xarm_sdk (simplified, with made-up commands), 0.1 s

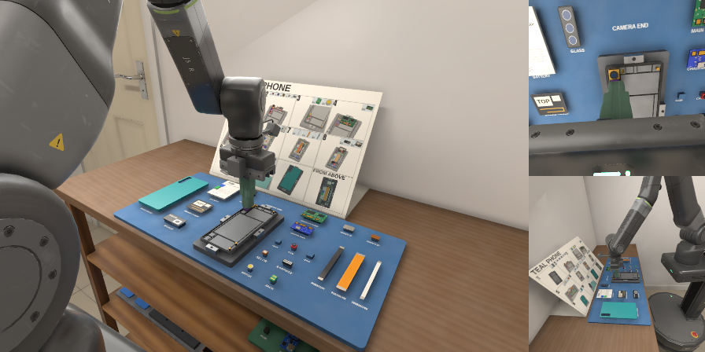R 530 77 51, 0 0 -100, -10 -100 0, 0. Camera 44 -223 384, 80 43 -43, 48 -88 1
arm.set_servo_cartesian([530.0, 77.0, 50.7, 179.8, -0.2, -5.6])
arm.set_gripper_position(0)

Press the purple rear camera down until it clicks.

arm.set_servo_cartesian([518.4, 52.1, 54.2, 179.7, -0.2, -5.7])
arm.set_gripper_position(140)
